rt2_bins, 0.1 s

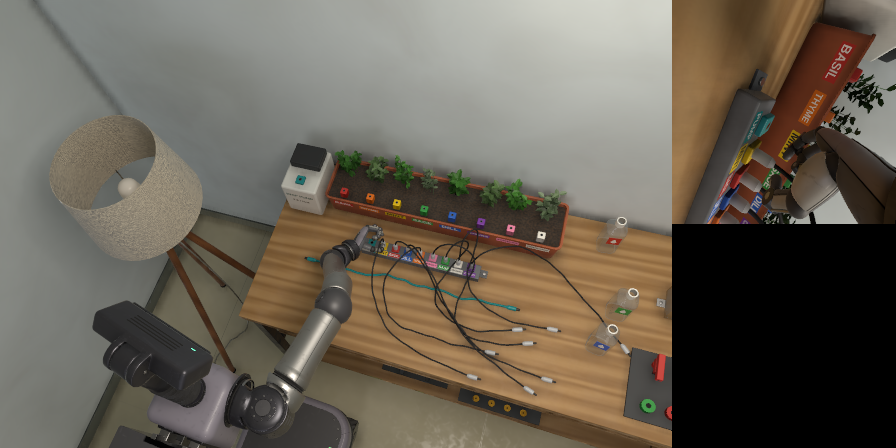R 673 -212 869, 32 -84 -44, 93 36 0, 13, tips 14 21 91, 14 58 92, 5 36 60, -8 34 55. Base. Camera 11 -541 2460, 37 28 -89, 34 -93 -15

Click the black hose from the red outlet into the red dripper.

0 124 138 140 128 128 128 204 128 129 127 128 126 128 128 128 128 128 128 128 128 128 128
